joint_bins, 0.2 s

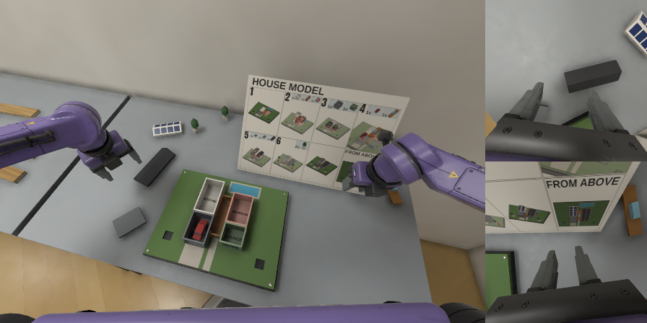R joints 114 88 58 137 46 89 31, 405 -308 908, 27 -1 -96, -10 -99 -2, 32. L joints 131 68 40 117 -69 -80 -75, 478 326 914, 18 5 -98, 60 -79 7, 76. Torso joints 730. Base. Head -1 55. Camera 122 -2 1435, 57 -1 -82, -3 -100 0

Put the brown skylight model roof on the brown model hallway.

130 148 130 113 131 124 91 87 117 122 135 121 132 129 98 207 128 128 128 128 128 128
